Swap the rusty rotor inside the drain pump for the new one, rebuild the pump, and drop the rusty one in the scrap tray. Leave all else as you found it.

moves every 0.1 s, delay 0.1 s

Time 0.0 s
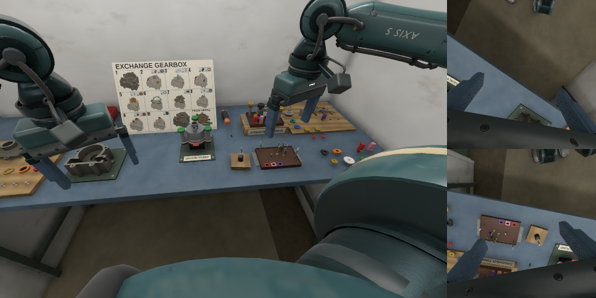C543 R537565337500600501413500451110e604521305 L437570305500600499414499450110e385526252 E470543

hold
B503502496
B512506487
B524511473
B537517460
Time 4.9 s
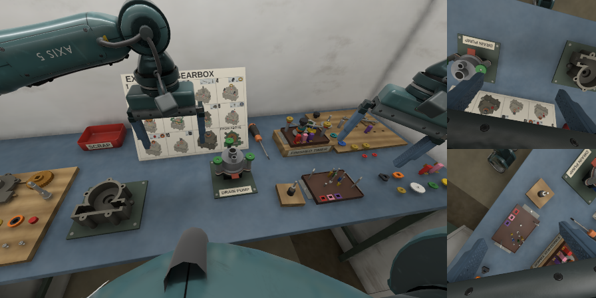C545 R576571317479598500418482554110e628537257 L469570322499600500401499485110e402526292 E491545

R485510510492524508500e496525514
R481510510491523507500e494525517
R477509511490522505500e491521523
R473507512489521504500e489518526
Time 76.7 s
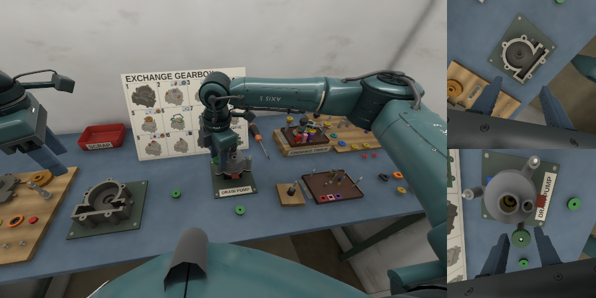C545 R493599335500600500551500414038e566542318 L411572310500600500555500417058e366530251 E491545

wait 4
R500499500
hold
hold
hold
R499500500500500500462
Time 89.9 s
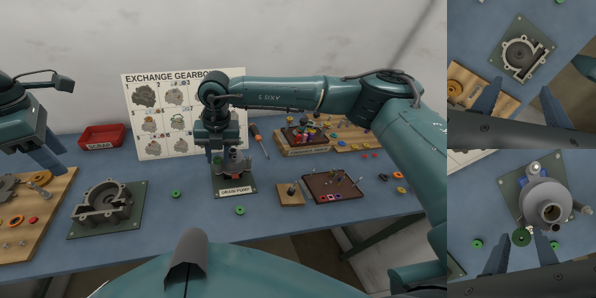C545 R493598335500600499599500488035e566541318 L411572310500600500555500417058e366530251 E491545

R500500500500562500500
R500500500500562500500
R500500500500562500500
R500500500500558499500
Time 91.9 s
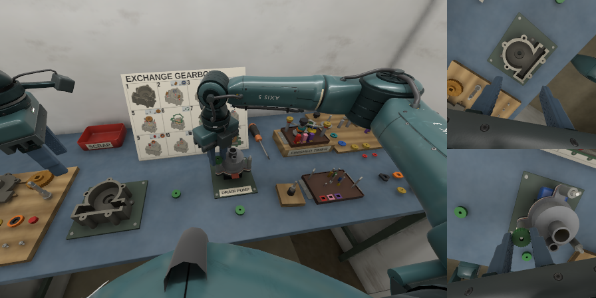C545 R493598335501600500573499569027e566541318 L411572310500600500555500417058e366530251 E491545

R500500500499439501500
R500500500499439501500
R500500500499438501500
R500500500499438501500
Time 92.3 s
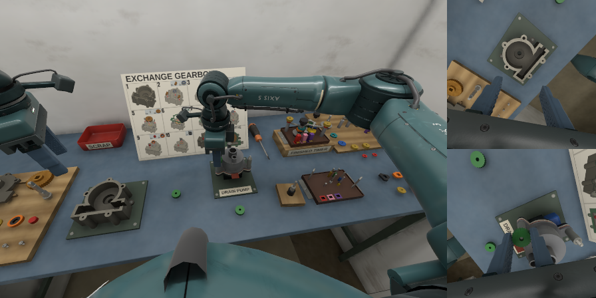C545 R493598335501600501494499600027e566541318 L411572310500600500555500417058e366530251 E491545

R500501500499438501500
R500501500499438501500
R500501500499438501500e501497500
R500501500499438500500
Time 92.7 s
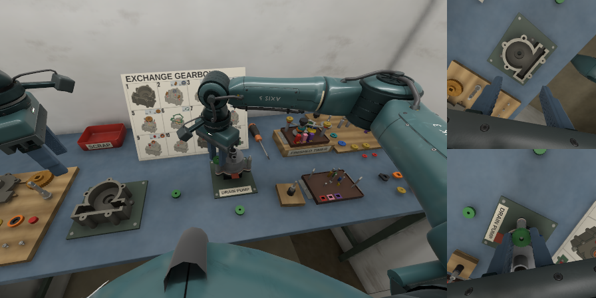C545 R492598335500600501419500558027e566542318 L411572310500600500555500417058e366530251 E491545

R500501500500438500500
R500501500500438501500
R500501500500438501500
R500501500500438501500
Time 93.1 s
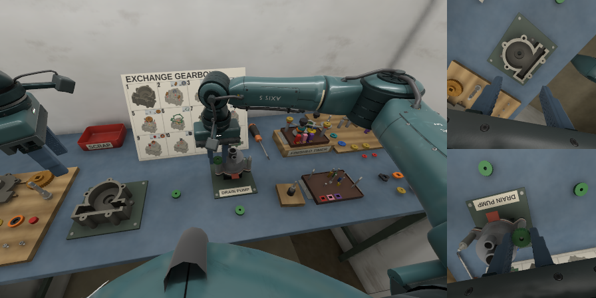C545 R493598335500600500403500474027e566541318 L411572310500600500555500417058e366530251 E491545

R500501500500438501500
R500501500500442501500
R500501500499462501500
hold
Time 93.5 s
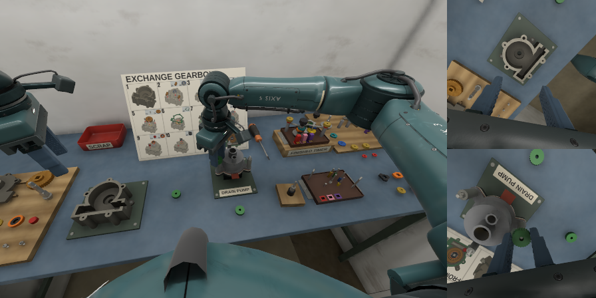C545 R493598335500600501454501411026e566541318 L411572310500600500555500417058e366530251 E491545

hold
hold
R500501500500524500510
R500501500500549500508
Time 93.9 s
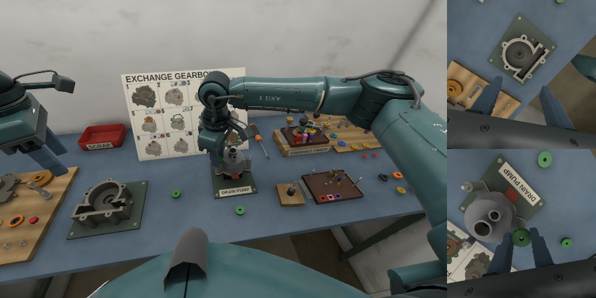C545 R493598335500600501457501410026e566541318 L411572310500600500555500417058e366530251 E491545

R500501500499562500500
R500500500500562500500e501498500
R500499500500562500500
R500499500500562500500
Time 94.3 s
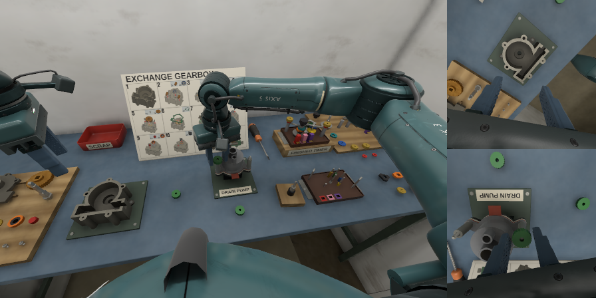C545 R493598335500600501404500473034e566541318 L411572310500600500555500417058e366530251 E491545

R500500500500562500500
R500501500500562499500
R500500500500562499500
R500500500500562500500
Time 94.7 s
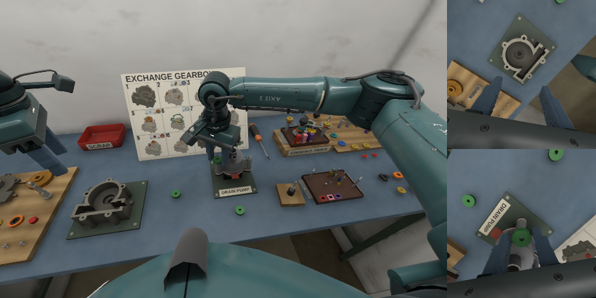C545 R493598335500600500419500558034e566541318 L411572310500600500555500417058e366530251 E491545

R500500500500561500500
R500500500500561500500
R499500500500562499500e499496501
R500500500500562499500
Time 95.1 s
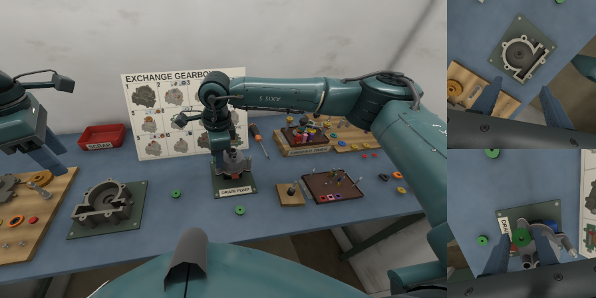C545 R493598335500600500492500600034e566542318 L411572310500600500555500417058e366530251 E491545

R500499500500562499500
R500500500500562499500
R500500500500562500500
R500500500500562500500
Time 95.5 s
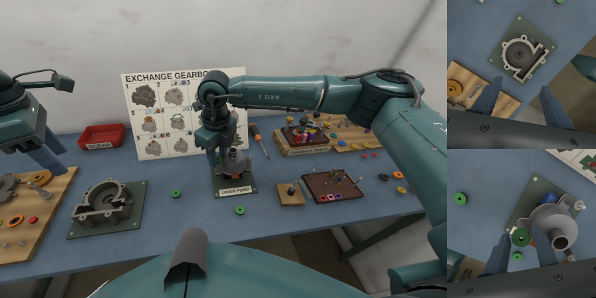C545 R493598335501600500572500569034e566541318 L411572310500600500555500417058e366530251 E491545

R500500500500562499500
R500500500500562499500
R500500500500562499500
R500500500500562499500
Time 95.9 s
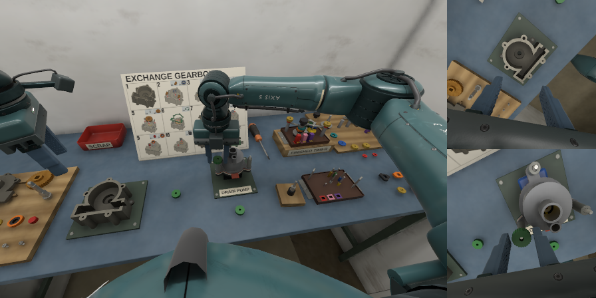C545 R493598335500600500599500487034e566541318 L411572310500600500555500417058e366530251 E491545

R500500500500562499500
R500500500500562500500
R500500500500562500500
R500500500500558499500
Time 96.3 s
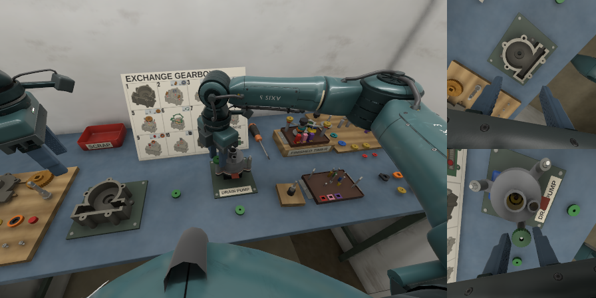C545 R493598335499600500553500415034e566541318 L411572310500600500555500417058e366530251 E491545

R500500500500537499500
R500500500500515500500
R500500500
hold
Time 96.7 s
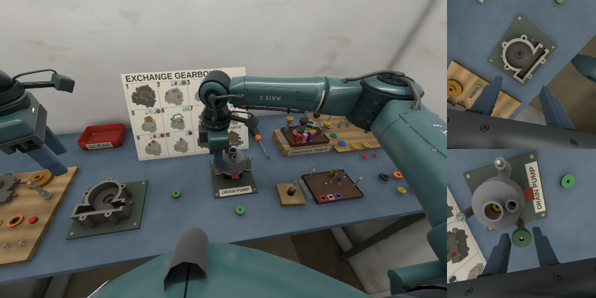C545 R493598335500600500511500401034e566542318 L411572310500600500555500417058e366530251 E491545

R500500500500495500465
R500500500500475500500
R500500500500453500500e500498500
R500500500500441501500
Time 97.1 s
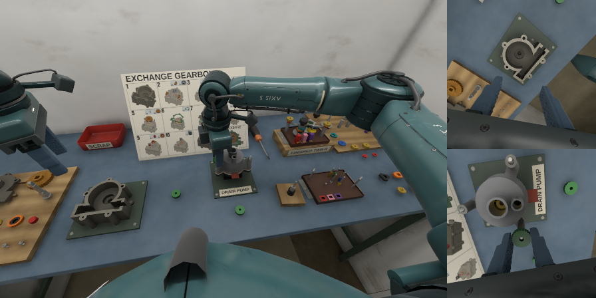C545 R493598335500600500534500406027e566542318 L411572310500600500555500417058e366530251 E491545

R500500500500438501500
R500500500500438501500
R500500500500438501500
R500500500500438501500
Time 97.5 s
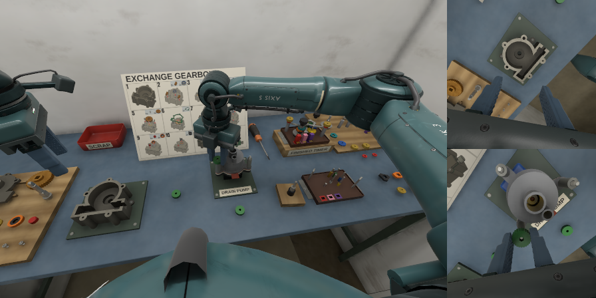C545 R493598335500600499594499465026e566542318 L411572310500600500555500417058e366530251 E491545

R500500500500438501500e501497500
R500500500500438501500
R500501500499438501500
R500501500499438502500
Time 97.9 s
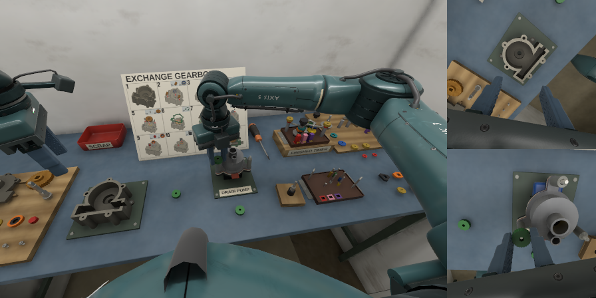C545 R493598335501600500586499551026e566541318 L411572310500600500555500417058e366530251 E491545

R500501500499438502500
R500501500499438501500
R500501500499438501500
R500501500499438501500
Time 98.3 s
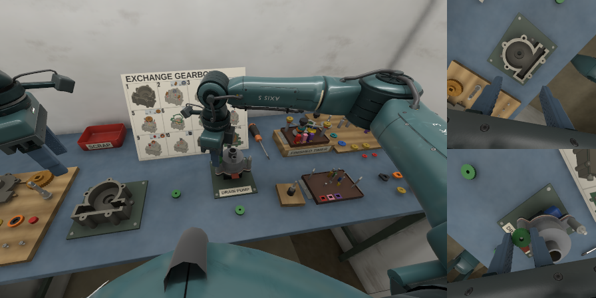C545 R493598335501600501515499599026e566541318 L411572310500600500555500417058e366530251 E491545

R500501500499438501500
R500501500499438501500e501497500
R500501500499438501500
R500501500500438500500
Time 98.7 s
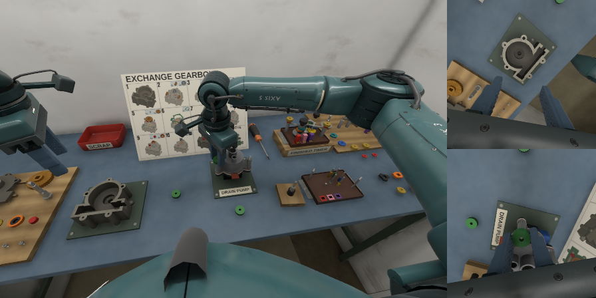C545 R492598335500600501433500574026e566541318 L411572310500600500555500417058e366530251 E491545

R500501500500438500500
R500501500500438501500
R500501500500438501500
R500501500500438501500
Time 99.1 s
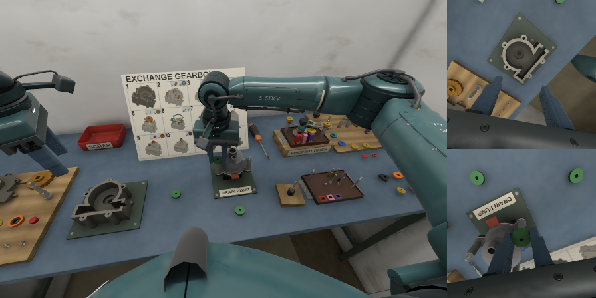C545 R493598335500600501400500496026e566541318 L411572310500600500555500417058e366530251 E491545

R500501500499438501500
R500501500499438501500
R500501500499442501500
R500501500499463501500
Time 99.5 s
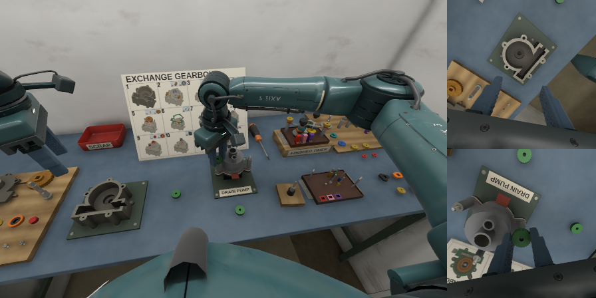C545 R493598335500600501440501420026e566541318 L411572310500600500555500417058e366530251 E491545

R500501500499485501500
hold
hold
R500501500500525500510
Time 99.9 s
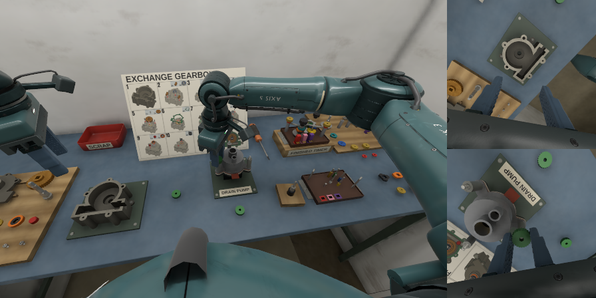C545 R493598335500600500460500408026e566542318 L411572310500600500555500417058e366530251 E491545

R500501500500550500509
R500501500499562500500e501498500
R500499500499562500500
R500499501500562500500
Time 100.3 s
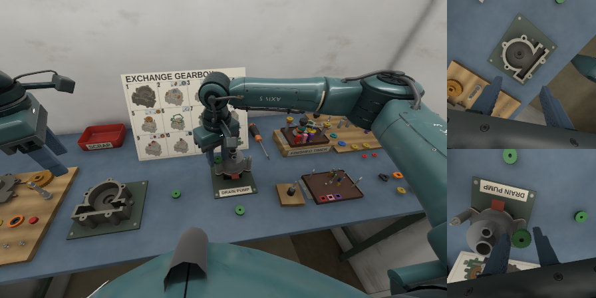C545 R493598335500600500412500453035e566541318 L411572310500600500555500417058e366530251 E491545

R500500500500562499500
R500500500500562499500
R500500500500562499500
R500500500500562500500
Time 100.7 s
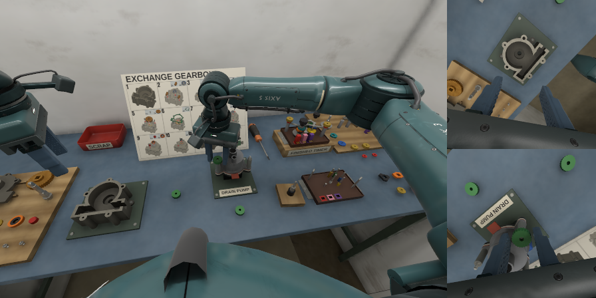C545 R493598335500600500408500538035e566541318 L411572310500600500555500417058e366530251 E491545

R500500500500562500500
R500500500500562499500
R500500500500562499500
R499500500500562499500
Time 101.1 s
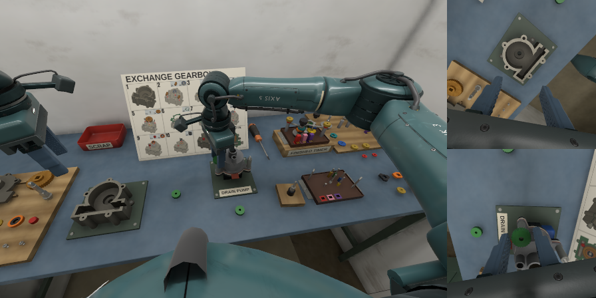C545 R493598335501600500471500596035e566542318 L411572310500600500555500417058e366530251 E491545

R500500500500562500500e501498500
R500500500500562500500
R500499500500562499500
R500499500500562499500
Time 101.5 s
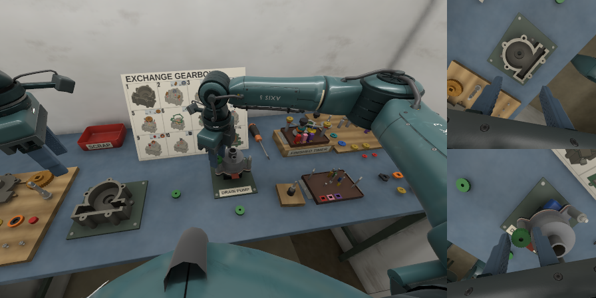C545 R493598335500600500556500583035e566541318 L411572310500600500555500417058e366530251 E491545

R500500500500562499500
R500500500500562499500
R500500500500562499500
R500500500500561499500
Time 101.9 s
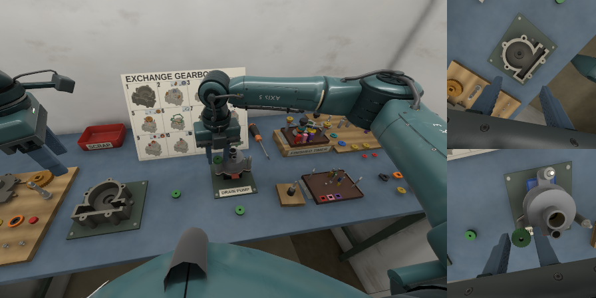C545 R493598335500600499600500509035e566541318 L411572310500600500555500417058e366530251 E491545

R500500500500561499500
R500500500500562499500
R500500500500562499500e501497500
R500500500500562499500
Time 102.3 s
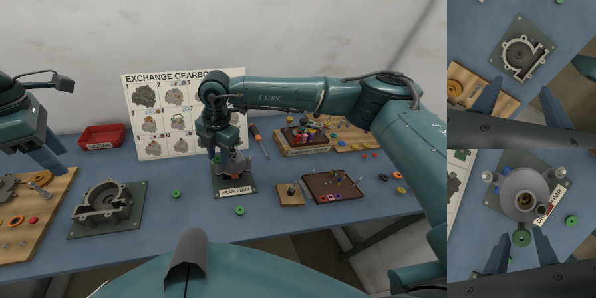C545 R493598335500600499570500429035e566542318 L411572310500600500555500417058e366530251 E491545

R500500500500558500500
R500500500500538500500
hold
hold
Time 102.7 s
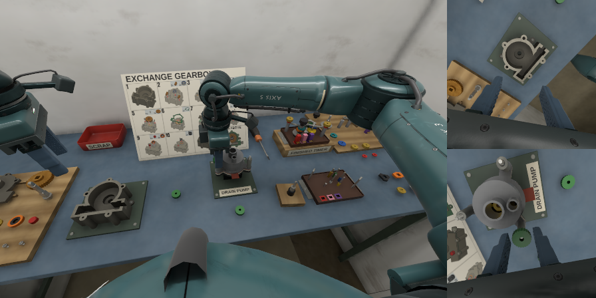C545 R493598335499600500512500401035e566541318 L411572310500600500555500417058e366530251 E491545

hold
R500500500500475500465
R500500500500450500500
R500500500500439501500
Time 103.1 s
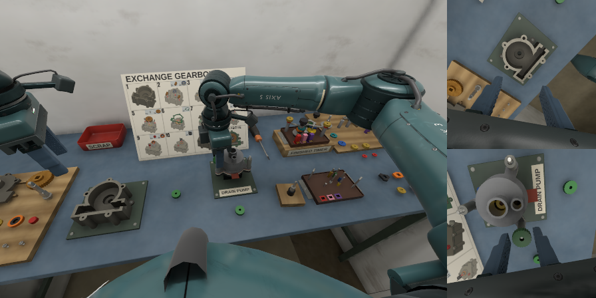C545 R493598335500600499534500406031e566541318 L411572310500600500555500417058e366530251 E491545

R500499500500438501500
R500499500500437501500
R500499500500437501500
R500499500500437501500
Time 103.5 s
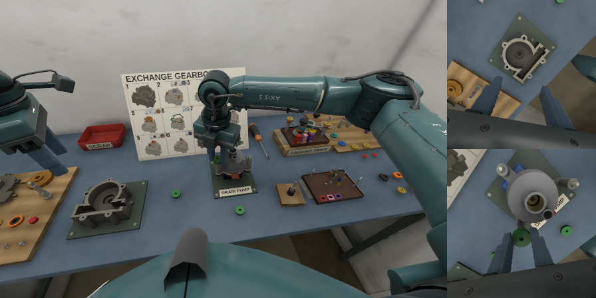C545 R493598335500600499594499467026e566541318 L411572310500600500555500417058e366530251 E491545

R500499500500437501500e501496500
R500498500500437502500
R500498500500437502500
R500498500500438502500
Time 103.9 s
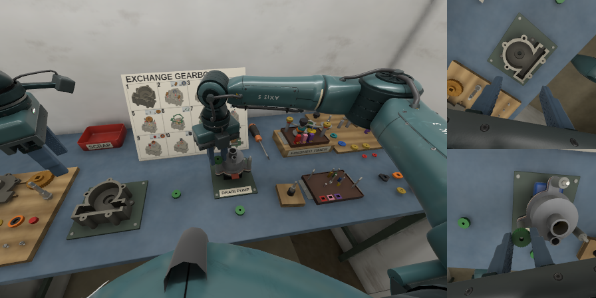C545 R493598335501600500585499553026e566541318 L411572310500600500555500417058e366530251 E491545

R500498500500438501500
R500498500500437501500
R500498500499437501500
R500498500499437501500
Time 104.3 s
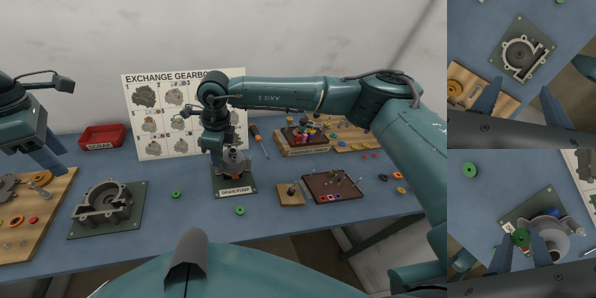C545 R493598335501600501512499599026e566541318 L411572310500600500555500417058e366530251 E491545

R500497500499437501500
R500497500499437501500
R500497500499437501500
R500497500500438501500
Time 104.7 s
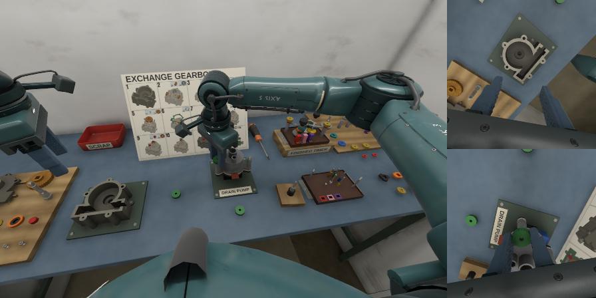C545 R493598335500600501430500571026e566542318 L411572310500600500555500417058e366530251 E491545

R500497500500442501500e500496501
R500497500500462500500
R500497500500484500500
hold
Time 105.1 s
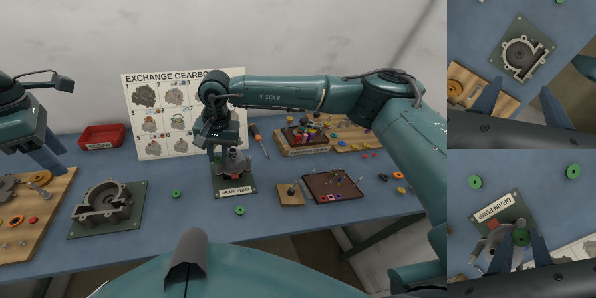C545 R493597335500600500401500512026e566541318 L411572310500600500555500417058e366530251 E491545

hold
R500497500500523500510
R500498500500545500509
R501500499500556499500
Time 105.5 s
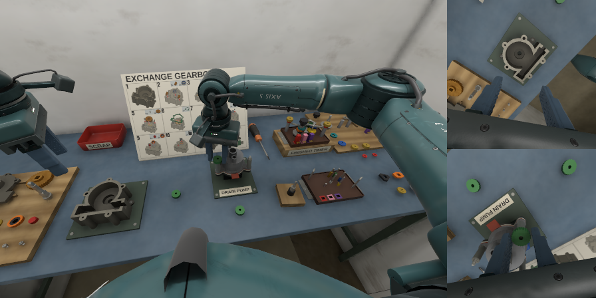C545 R492597335500600500405500532035e566541318 L411572310500600500555500417058e366530251 E491545

R500503499500556499500
R500503500500556499500
R500502500500556500500
R500501499500557500500
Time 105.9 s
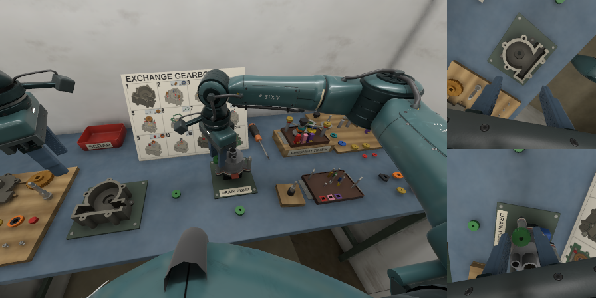C545 R493597335501600500456500590035e566541318 L411572310500600500555500417058e366530251 E491545

R500501499500553500500
R500501500500534499500
hold
R500500500500502500500
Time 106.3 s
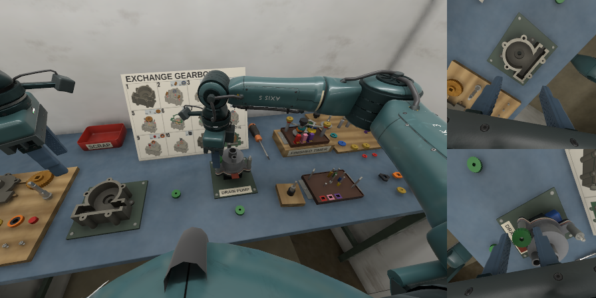C545 R492598335501600500515500599035e566542318 L411572310500600500555500417058e366530251 E491545

hold
hold
R500500500500475500465
R500500500500450500500
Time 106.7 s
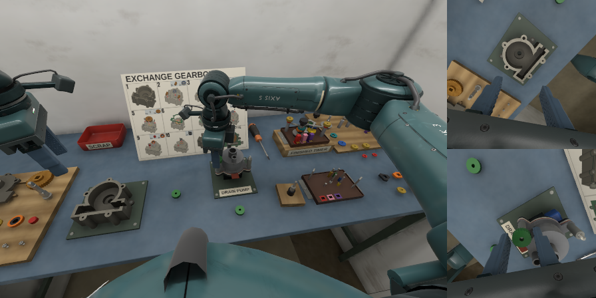C545 R493598335500600500513500599035e566542318 L411572310500600500555500417058e366530251 E491545

R500499500500438501500e501497500
R500499500500437501500
R500499500500437501500
R500499500500437500500
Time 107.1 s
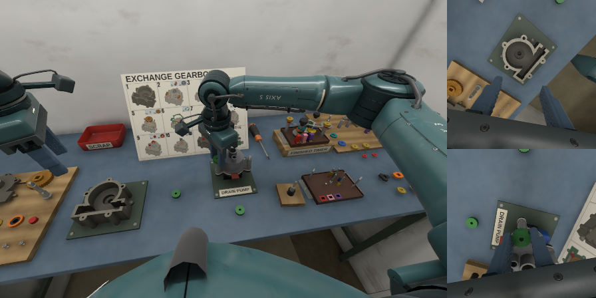C545 R493597335500600501433499574027e566541318 L411572310500600500555500417058e366530251 E491545

R500499500500437500500
R500499500500437500500
R500499500500437501500
R500499500500437501500
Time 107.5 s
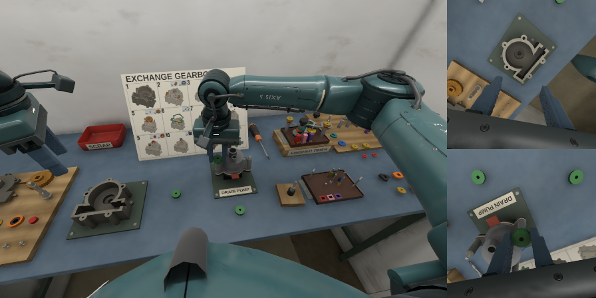C545 R493597335500600501400500494027e566541318 L411572310500600500555500417058e366530251 E491545

R500499500500437501500
R500499500500442500500e499497501
R500500500500463500500
R500500500500485500500
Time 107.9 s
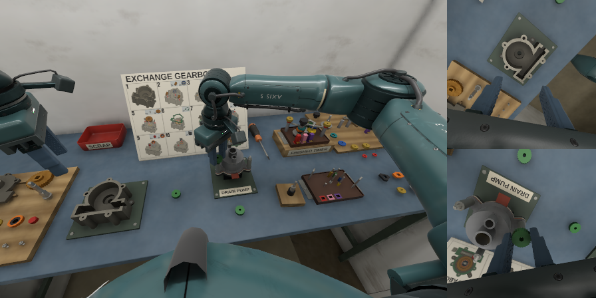C545 R493597335500600500438500421027e566541318 L411572310500600500555500417058e366530251 E491545

R500500500
hold
R500498500
R500492500
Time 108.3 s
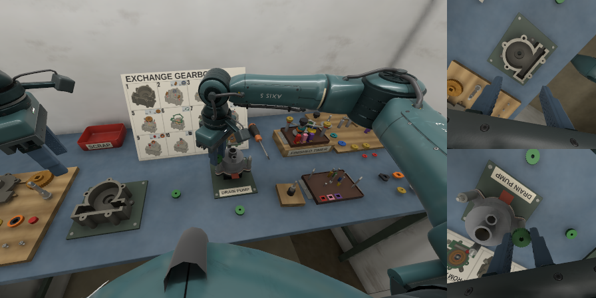C545 R493597335500600500443500418027e566541318 L411572310500600500555500417058e366530251 E491545

R500486498
R501487487500503500500
R503494473500507499500
R504508461500509499500
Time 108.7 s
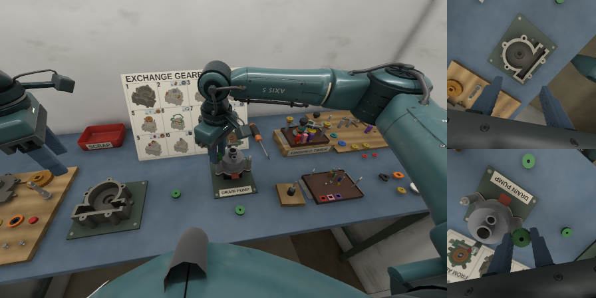C545 R493592331499600500440500420027e567539318 L411572310500600500555500417058e366530251 E491545

R505520454500509500500
R505531455499509500500
R505537460499509500500
R503544468499510500500
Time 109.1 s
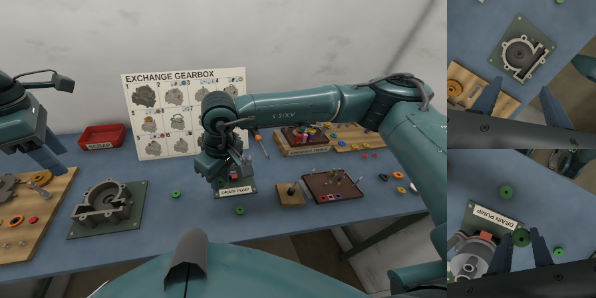C545 R495601313500600500430500428027e570542317 L411572310500600500555500417058e366530251 E491545

R502547477500510500500
R501542487500508500500
R501533494500505500500
R500522499
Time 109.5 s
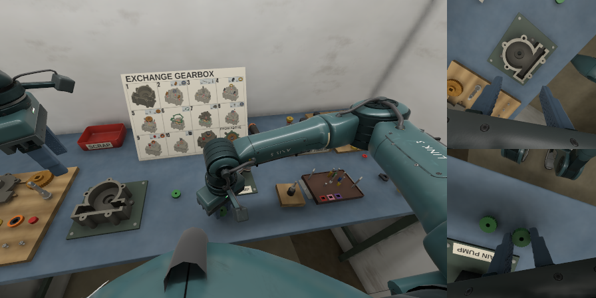C545 R495619305500600500422500437026e569552317 L411572310500600500555500417058e366530251 E491545

R500513500500501500500
R500506501
hold
hold
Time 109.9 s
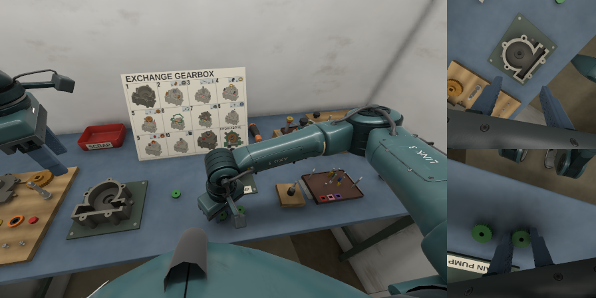C545 R495624305500600500421500439026e569556316 L411572310500600500555500417058e366530251 E491545

hold
R500500500
R500503500
R500505500
R500500500
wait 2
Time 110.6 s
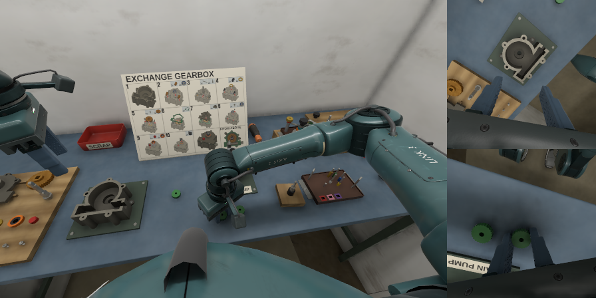C545 R495624305500600500421500439026e569556316 L411572310500600500555500417058e366530251 E491545

hold
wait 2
R500500499500500500512
hold
hold
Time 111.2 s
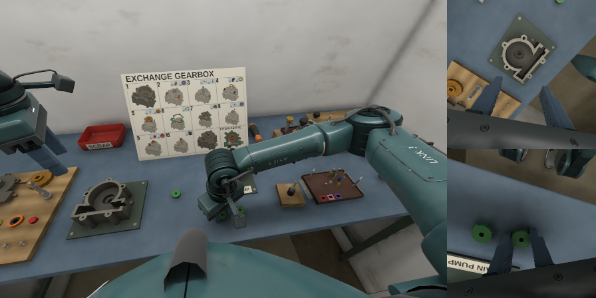C545 R495625305500600500421500439030e569556316 L411572310500600500555500417058e366530251 E491545

hold
hold
R500494500
R500486500
R500475502500502500500
